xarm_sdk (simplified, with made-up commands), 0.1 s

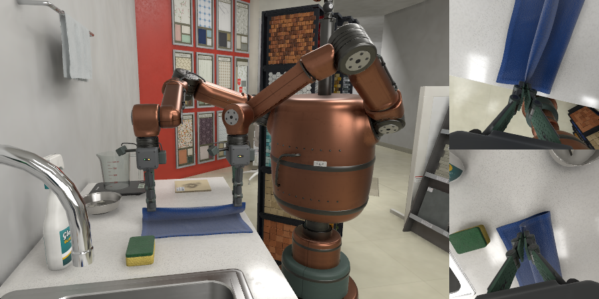R 675 -299 76, -1 0 -100, -72 -69 1, 3. L 490 -107 75, 0 1 -100, -72 -69 0, 3. Camera 1275 392 421, -80 -56 -19, -57 82 0
right.set_servo_cartesian([675.0, -298.9, 75.5, 179.6, 0.7, -46.1])
right.set_gripper_position(21)
left.set_servo_cartesian([490.5, -106.8, 75.1, -179.9, 0.4, -46.2])
left.set_gripper_position(21)

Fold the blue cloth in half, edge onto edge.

right.set_servo_cartesian([699.5, -275.0, 44.0, 180.1, 0.3, -46.1])
right.set_gripper_position(17)
left.set_servo_cartesian([514.4, -83.7, 45.8, -179.7, 0.2, -46.2])
left.set_gripper_position(15)
